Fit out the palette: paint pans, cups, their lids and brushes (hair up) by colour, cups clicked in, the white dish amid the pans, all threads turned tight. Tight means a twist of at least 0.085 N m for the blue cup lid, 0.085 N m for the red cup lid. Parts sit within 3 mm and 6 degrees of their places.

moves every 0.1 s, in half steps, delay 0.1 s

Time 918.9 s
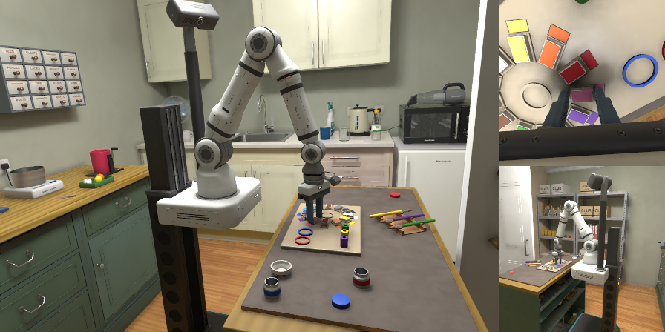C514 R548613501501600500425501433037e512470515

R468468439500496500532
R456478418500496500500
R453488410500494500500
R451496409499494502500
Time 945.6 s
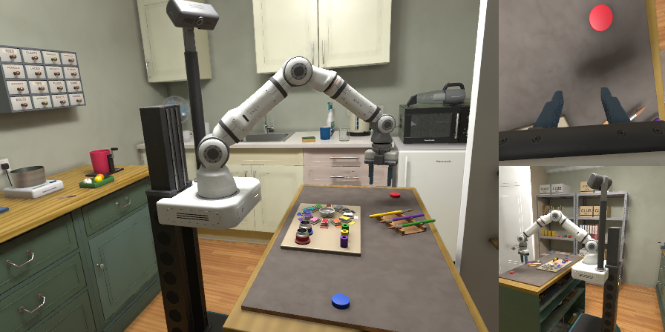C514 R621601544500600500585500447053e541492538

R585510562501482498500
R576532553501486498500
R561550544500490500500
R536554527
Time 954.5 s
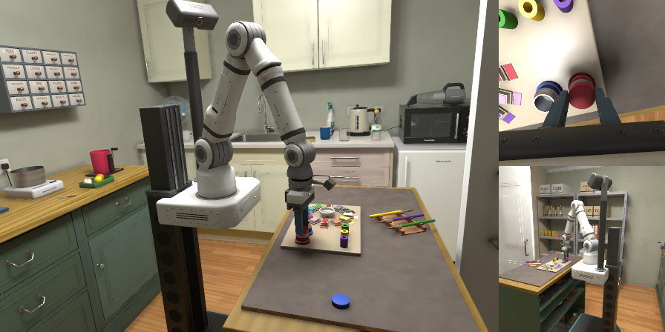C514 R533608469500600500445500417037e500469500

R501512498500610500500
R501512498500612500500
R501512498500612500500
R501512498499612502500
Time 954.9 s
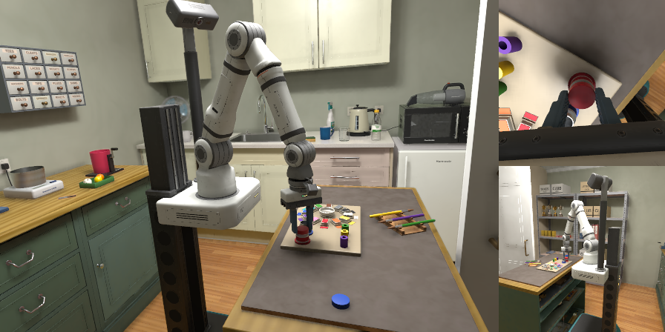C514 R533609469500600500402500481037e500469500

R501512498499612502500
R501512498500610500500
R501512498500610500500
R501512498500612500500
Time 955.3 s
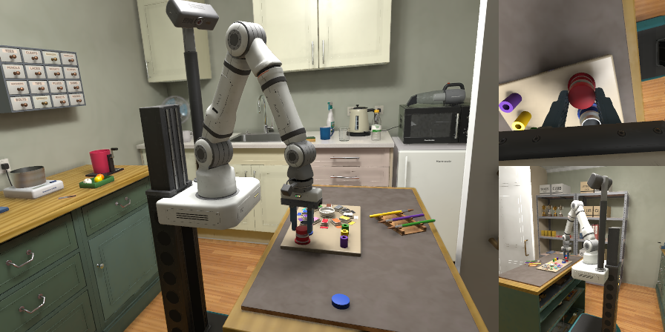C514 R533609469500600500418500557037e500469500

R501512498500612500500
R501512498500612500500
R501512498499610502500
R501512498499610502500
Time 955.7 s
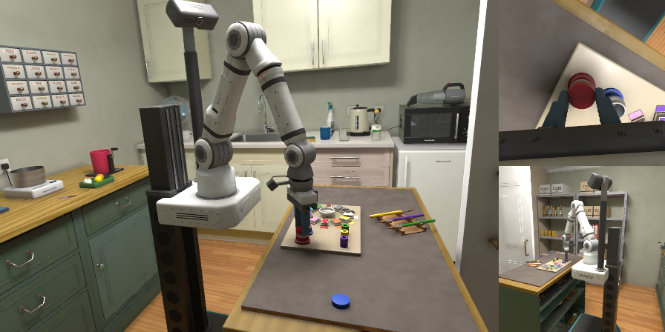C514 R533609469500600500483500599037e500469500

R501512498500606500500
R501508498500584500500
R501502498500554500500
R501502498500528500500
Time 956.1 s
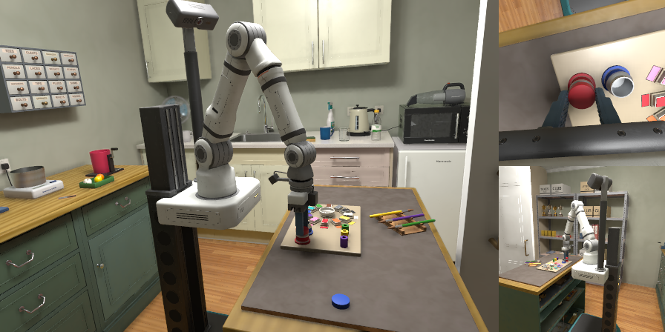C514 R533609469500600500547500588037e500469500

hold
hold
R501502498500500500510
R501502498500500500508
hold
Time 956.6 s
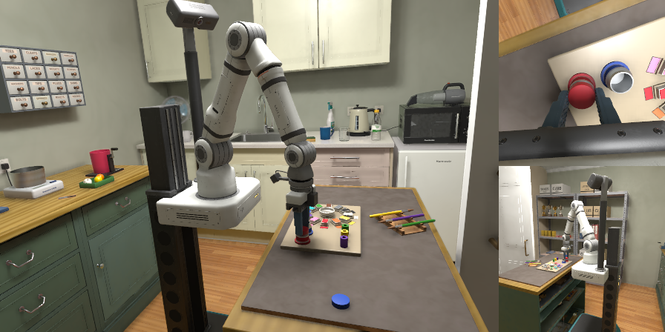C514 R533609469500600500554500584037e500469500

hold
R499500502500496500500
R499498502500478500500
R500500500500456500500
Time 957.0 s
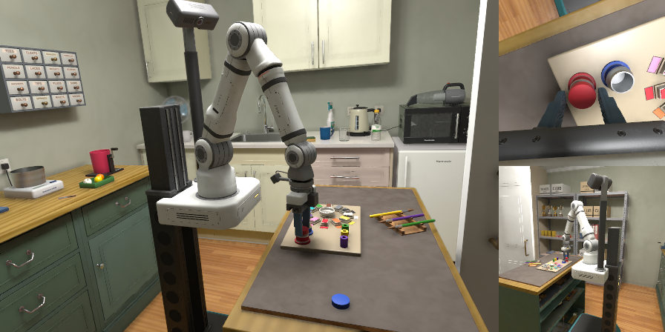C514 R533609469500600500553500585045e500469500

R500500500500428500500
R500500500500406500500
R500500500500394500500
R500500500501392498500
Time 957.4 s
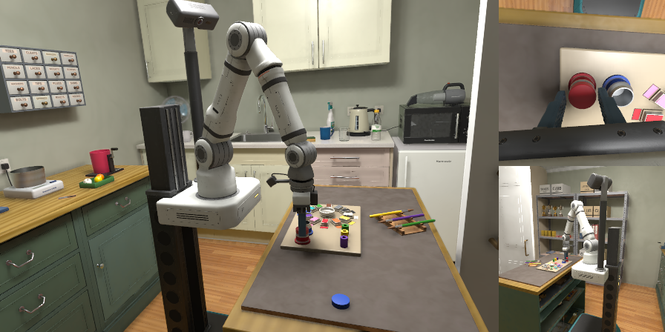C514 R533609469500600500508500600045e500469500

R500500500501392498500
R498500499500394500500
R498500499500394500500
R500500500502394501500
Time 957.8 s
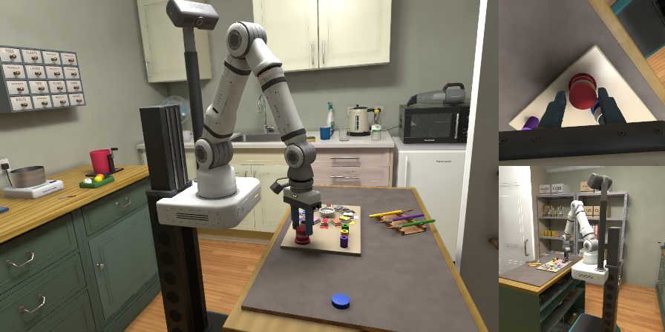C514 R533609469500600500435500576045e500469500

R500500500502392501500
R500500500500392500500
R500500500501392498500
R500500500501394498500
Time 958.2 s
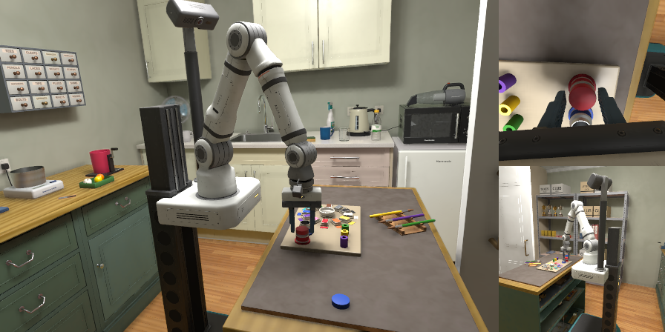C514 R533609469500600500400500509045e500469500

R500500500500394500500
R499500502500392500500
R499500502500392500500
R500500500500394500500
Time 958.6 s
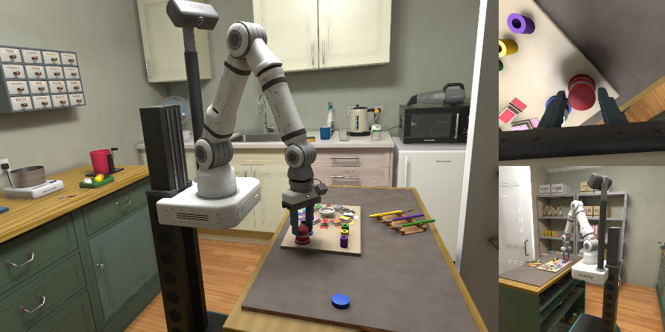C514 R533609469500600500423500436045e500469500

R500500500500394500500
R500500500502392501500
R500500500502392501500
R500500500501392498500
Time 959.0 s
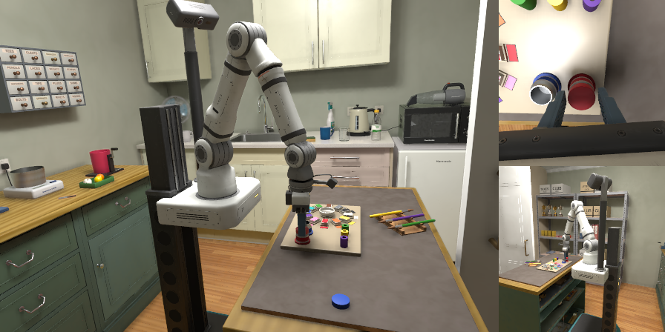C514 R533609469500600500499500400045e500469500

R500498500501394498500
R500498500500394500500
R500500500500392500500
R500500500500392500500
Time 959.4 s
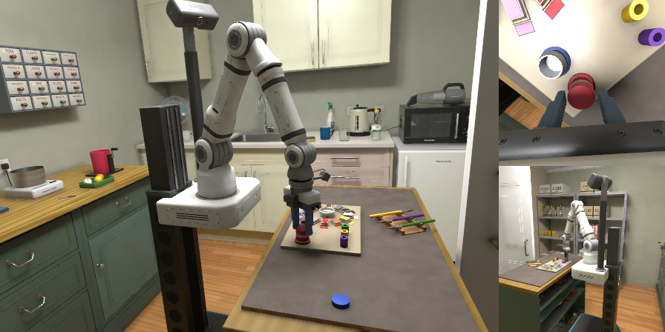C514 R533609469500600500562500421045e500469500

R498500499501394498500
R500500500501394498500
R500500500500392500500
R500500500500396500500
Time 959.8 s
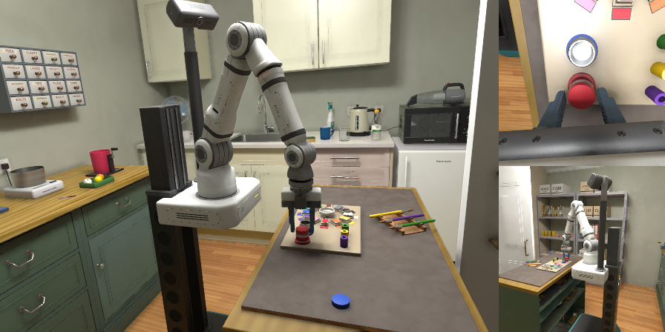C514 R533609469500600500599500487045e500469500

R500500500500414500500
R500500500500438500500
R500500500500466500500
hold
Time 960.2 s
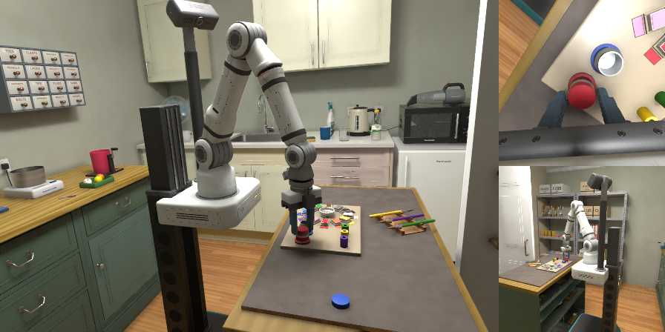C514 R533609469500600500588500548045e500469500

hold
hold
R500498500500500500484
hold
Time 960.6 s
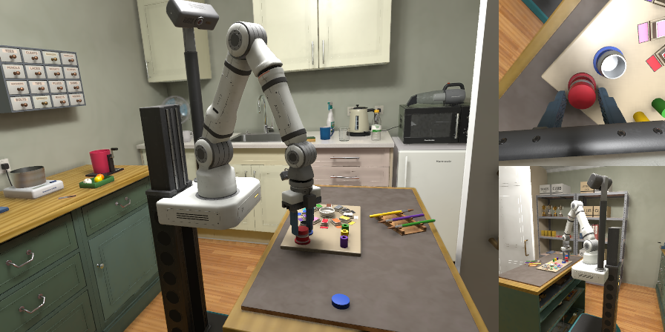C514 R533609469500600500585500552045e500469500

R500500500
hold
R500504500500508500500
R500510500500524500500
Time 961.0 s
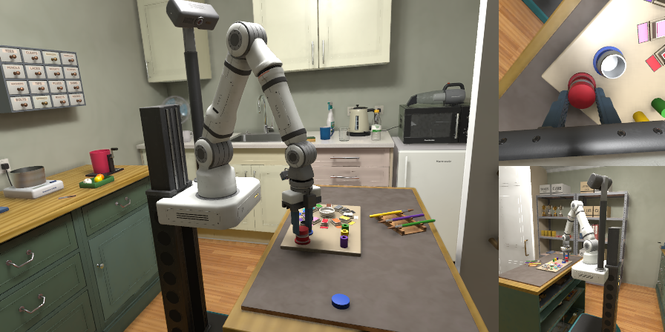C514 R533609469500600500585500552037e500469500

R500514500500550500500
R500514500500578500500
R500514500500598500500
R499514502500606500500
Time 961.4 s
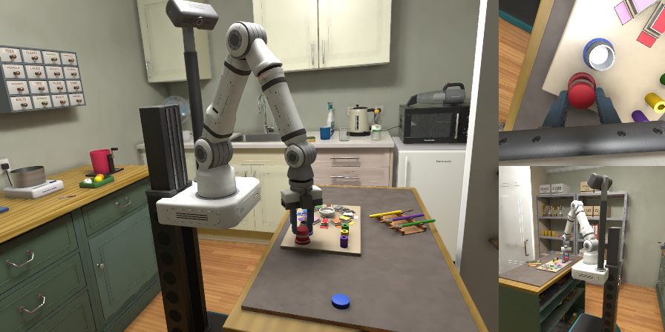C514 R533609469500600500600500503037e500469499

R499514502500606500500
R499512502500606500500
R499512502500606500500
R499512502502608501500
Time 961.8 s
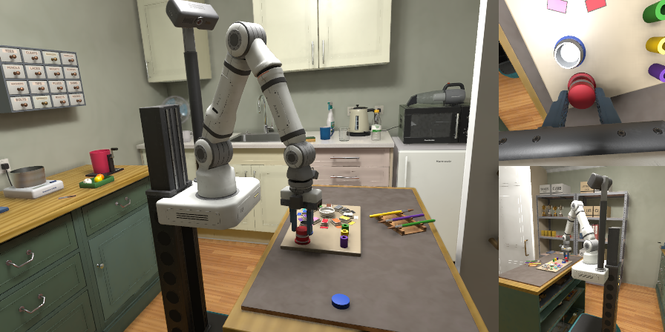C514 R532609469500600500575499433037e500469500

R500512500502608501500
R500512500501606503500
R502512501499606502500
R502512501499606502500
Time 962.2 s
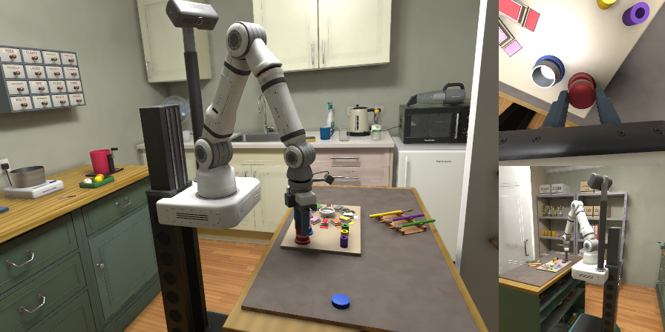C514 R532609469500600500517500402037e500469499

R502512501500608500500
R502512501500608500500
R502512501500606500500
R502512501500606500500
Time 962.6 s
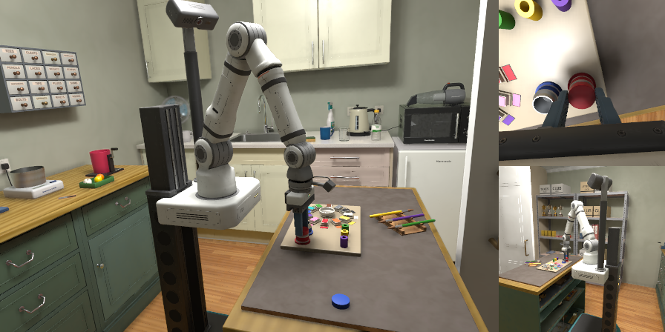C514 R532609469500600500444500417037e500469499

R503512499500606500500
R503512499500606500500
R501512498500600500500
R501512498499588502500
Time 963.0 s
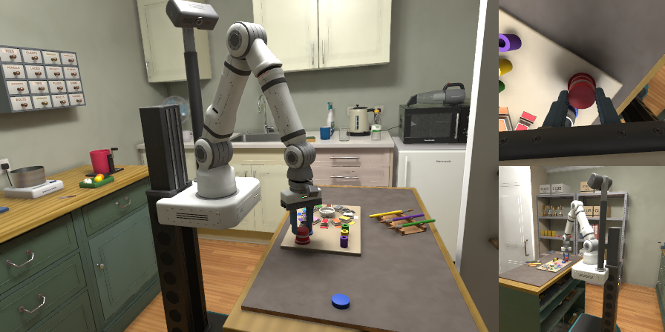C514 R533610469500600500402500478037e500469499

R501512498499578502500
R501512498500574500500
R501512498500564500500
R500512500500546500500
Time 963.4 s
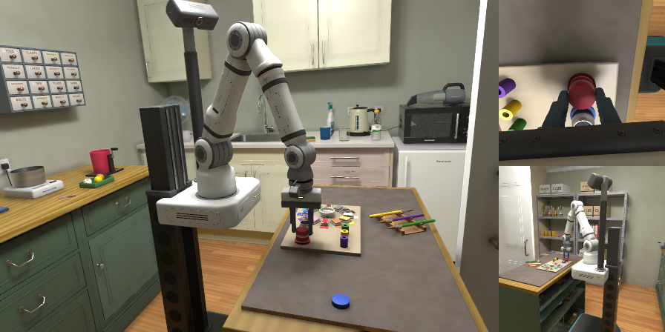C514 R533610469500600500405500532038e501469499

R500498500500482500500
hold
hold
hold
